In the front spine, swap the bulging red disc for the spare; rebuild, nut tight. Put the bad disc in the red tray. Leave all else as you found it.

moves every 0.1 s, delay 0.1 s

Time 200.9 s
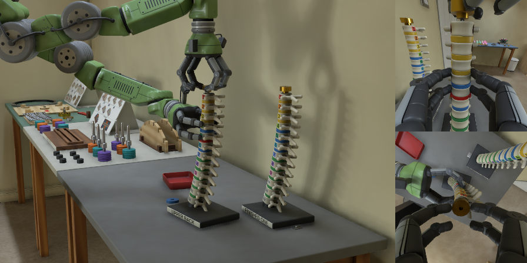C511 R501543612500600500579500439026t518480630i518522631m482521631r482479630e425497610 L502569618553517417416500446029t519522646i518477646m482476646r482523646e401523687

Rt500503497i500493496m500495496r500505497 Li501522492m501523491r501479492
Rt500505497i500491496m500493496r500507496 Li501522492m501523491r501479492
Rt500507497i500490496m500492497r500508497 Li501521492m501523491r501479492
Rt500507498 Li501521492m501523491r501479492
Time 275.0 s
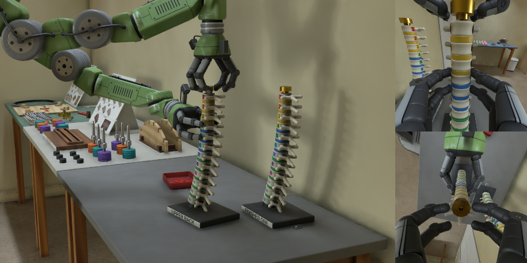C511 R507544612500600500572500570036t518474631i518526631m482526631r482475630e432502610 L502569618553517417416500446029t519522646i518477646m482476646r482523646e399530688

R502499509500443499500e505499504
R501499509500444499500e503500505
R499498509500444500500e503501504 Le504495499
R497499509500443500500e502502504
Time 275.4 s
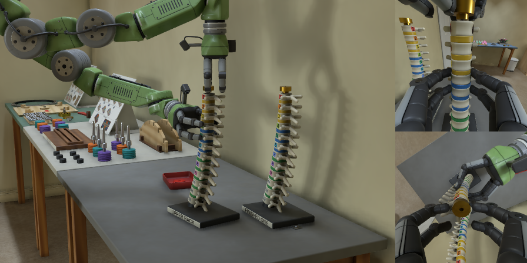C511 R508544615500600500494500600036t518474631i518526631m482526631r482475630e433502611 L502569618553517417416500446029t519522646i518477646m482476646r482523646e399530688

R495499508500444499500e499502504
R493500508500443499500e497501504
R492498507500443500500e496499503
R491499505500444500500e495499502 Le503498500
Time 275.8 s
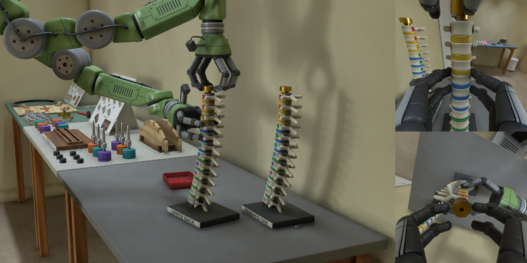C511 R507544619500600500421500561036t518474631i518526631m482526631r482475630e432502613 L502569618553517417416500446029t519522646i518477646m482476646r482523646e399528688

R491499503500444500500e494498501 Le502500500
R490500502500444500500e493498501 Le502501500
R490499500500443500500e494504500
R491499498500447500500e497509499
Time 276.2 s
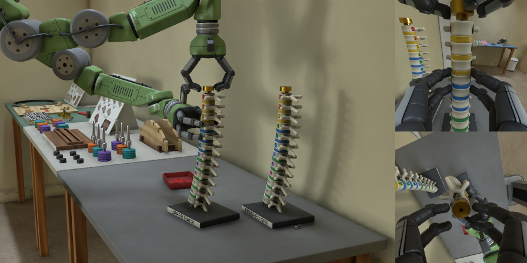C511 R503544620500600500402500481036t518474631i518526631m482526631r482475630e429502613 L502569618553517417416500446029t519522646i518477646m482476646r482523646e399529688

R494499499500467500500
R497499500500489500500
R498499501
hold
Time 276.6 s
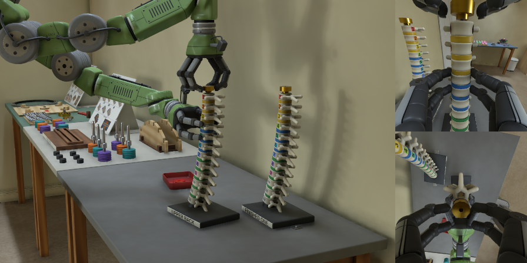C511 R501544619500600500418500443036t518474631i518526631m482526631r482475630e428504613 L502569618553517417416500446029t519522646i518477646m482476646r482523646e399529688

Rt500503500i500497500m500497500r500503500
Rt500505500i500495500m500495500r500505500
Rt500505500i500495500m500495500
Ri500495500m500495500r500505500
Rt500502500i500495500m500495500r500505500
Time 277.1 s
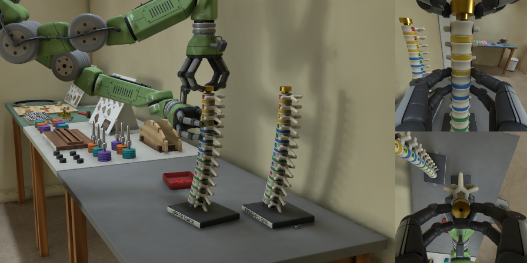C511 R501544619500600500417500444027t518479631i518522631m482521631r482479630e428504613 L502569618553517417416500446029t519522646i518477646m482476646r482523646e399529688

Rt500497500i500499500m500498500r500501500
Rt500500499i500496498m500497499r500503499
R498499501t500503498i500492496m500494497r500506497
R499499501500504500500t500506497i500489495m500491495r500509496
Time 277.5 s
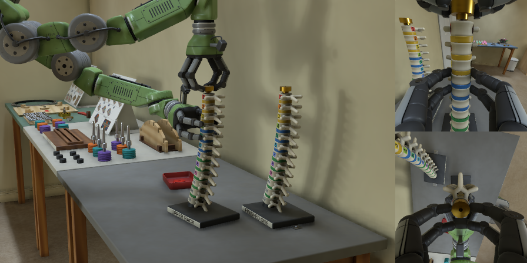C511 R501544619500600500417500444026t518478630i518520631m482517630r482483630e428504613 L502569618553517417416500446029t519522646i518477646m482476646r482523646e399529688

R502498502500524500500m500493496
R505498503500545500500t500508497i500488495m500493497r500506497
R507498502499555499500i500488495m500496499r500504499
R507498501499556499500m500497500
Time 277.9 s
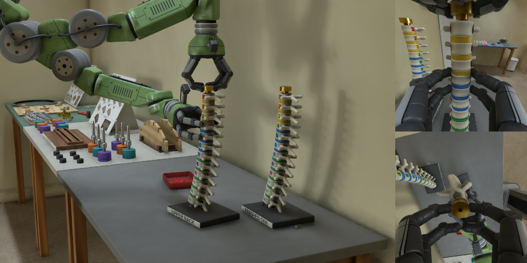C511 R503544620500600500401500486023t518480630i518519630m482508626r482491626e428502613 L502569618553517417416500446029t519522646i518477646m482476646r482523646e399529688

R507498499500557500500m500499501
R506498497500556500500t500505498i500490496m500502502r500498501e508490498
R505499495500556500500t500504498i500492497m500504502r500496502e507495498 Le503497500
R504499494500557500500t500503499i500493498m500505503r500495503e506498497
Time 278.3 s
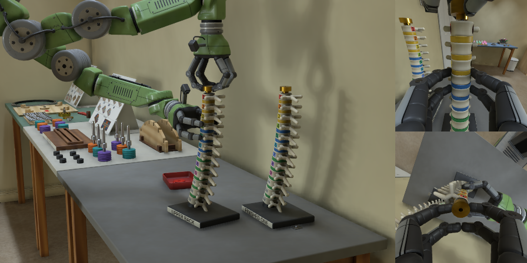C511 R507544619500600500425500566023t518480630i518519631m482508627r482492626e430496613 L502569618553517417416500446029t519522646i518477646m482476646r482523646e399530688

R502499493500557500500t500502499i500494498m500504502e505500497
R501499492500556500500i500495498m500504502r500497502e503500497
R499499492500557500500t500501499r500497501e502499496
R497499492500557500500e500501496
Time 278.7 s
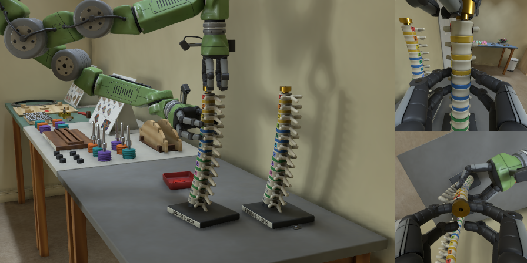C511 R508544615500600500501500600024t518480631i518520631m482513629r482487629e432496611 L502569618553517417416500446029t519522646i518477646m482476646r482523646e399529688

R495499492500557500500i500496498m500502500e499502497
R493499493500557500500t500503499i500493497m500499499r500501499e497502497
R492499494500556500500t500505498i500490496m500495498r500505498e496502498
R491500496500556500500t500507497i500487494m500492496r500508496e496502498
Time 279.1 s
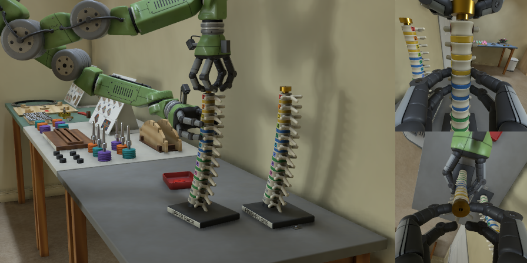C511 R507544612500600500576500565024t518480631i518520631m482514629r482486629e430496610 L502569618553517417416500446029t519522646i518477646m482476646r482523646e399529688

R490499497500557501500t501507497i500486494e495501499
R489499499500557501500i500488494m500497498r500503498e495502500
R489499501500556500500t500505498i500490496m500502501r500498501e494502501
R490499503500557500500t500503498i500492496m500504502r500496502e494501501 L498499501t499486495i501521492m501522492r501478492
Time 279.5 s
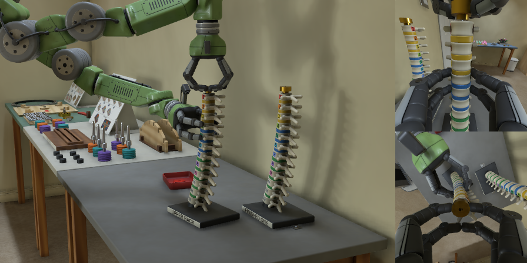C511 R503544611500600500599500484022t519480631i518519631m482507626r482492626e428497609 L502569618553517417416500446029t519522646i518477646m482477646r482523646e399529688

R491499505500557500500t500503499i500494497m500505503r500495503e496501502
R492500506500556500500t500502499m500504502r500496502e496501503
R493500508500557500500i500495498m500503502r500497502e497502503
R494499509500557500500i500496498m500503501r500497501e499499503 Le502500500
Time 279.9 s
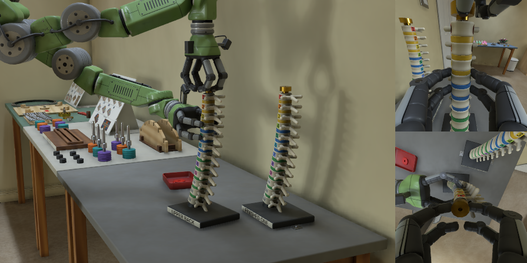C511 R500544613500600500553500415023t519479631i518519631m482512629r482488629e424498610 L502569618553517417416500446029t518522646i518477646m482476646r482523646e399528688

R497499509500557500500t500502499e501499504
R498499509500552500500i500495498m500501500r500499500e502497503 Le502501500
R499499506500533500500t500505499i500492497m500497499r500503499
Rt500507497i500489495m500493497r500507497
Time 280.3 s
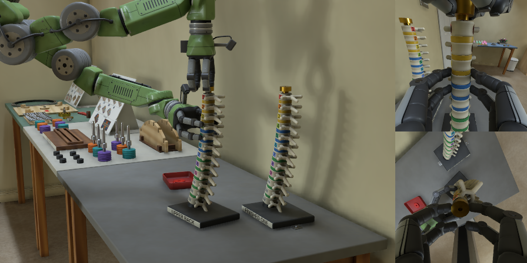C511 R499544616500600500477500403024t519479631i518519631m482514630r482485630e424497611 L502569618553517417416500446029t518522646i518477646m482476646r482523646e399529688

Rt500508496i500487494m500492496r500508496
R498499501500500500500i500488494m500495497r500505497
Rt500506498i500490496m500500499r500500499
Rt500504499i500492497m500504502r500497502
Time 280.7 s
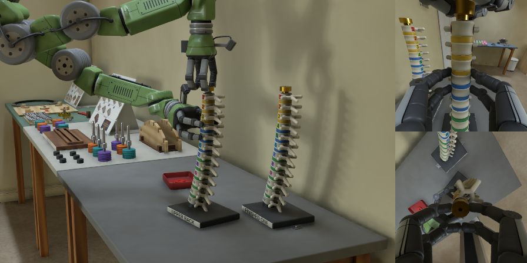C511 R500544617500600500473500404022t519480631i518519631m482507626r482492626e424497612 L502569618553517417416500446029t518522646i518477646m482476646r482523646e399529688

Rt500503499i500494498m500505503r500495503
Rm500505503r500495503
Rt500502499i500497499m500501500r500499500
R498500501t500501500i500499500m500497498r500503498
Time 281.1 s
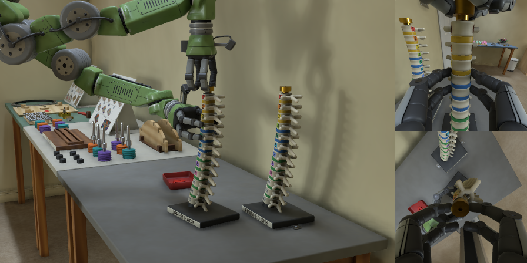C511 R500544617500600500473500404023t519480631i518519631m482512629r482488629e424497612 L502569618553517417416500446029t518522646i518477646m482476646r482523646e399529688

R498500499500487500500t500499500i500501500m500497498r500502498
R498500496500465500500t500498500i500501500m500499499r500500499
R499500493500450500500t500498500i500502500m500502500r500498500
R500499492500444499500t500497500i500502500m500503500r500497500e506513497
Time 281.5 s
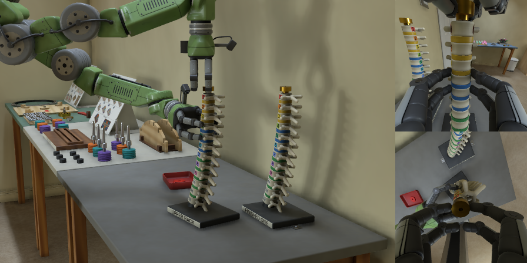C511 R499544615500600500507500400028t519478631i518521632m482510627r482489627e424498611 L502569618553517417416500446029t518522646i518477646m482476646r482523646e399529688

R502499493500443500500t500493500i500507499m500512502r500488502e507510497 Le502499500
R503499494500443500500t500496499i500506498m500513502r500488502e508504497
R505498495500444500500t500499499i500503499m500511502r500489502e508500498
R506499497500444500500m500506502r500494502e509499498
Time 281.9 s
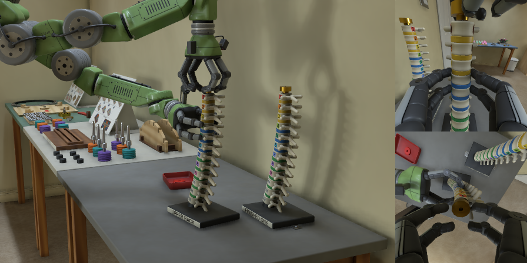C511 R501544612500600500580500440038t519472631i518527631m482521629r482479629e426502610 L502569618553517417416500446029t518522646i518477646m482476646r482523646e399529688

R506498499500444500500i500499500e510501499 Le503496499
R506499500500443499500t500501500e509500500
R507499501500444499500m500501500e509500500
R506499503500444500500m500501500e510500501
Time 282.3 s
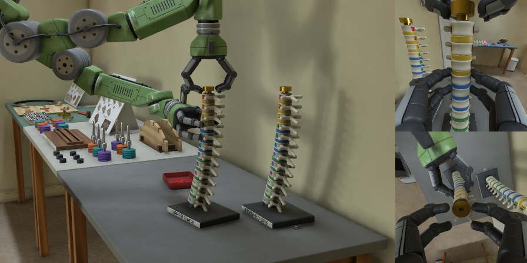C511 R504544611500600500598500521036t519474631i518526631m482525630r482475630e429502609 L502569618553517417416500446029t518522646i518477646m482476646r482523646e399529688

R506499505500443500500e510501502 Le501500500
R505499507500443499500e508500503
R503499508500444499500e506499504
R501498508500444500500
